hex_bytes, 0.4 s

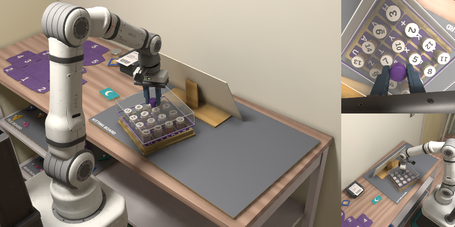R -107 859 1282, 0 100 0, -96 0 28, 28. Base. Camera 996, -3 58 81, 100 5 0

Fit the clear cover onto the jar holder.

7FD80584180A80580CD53800800800
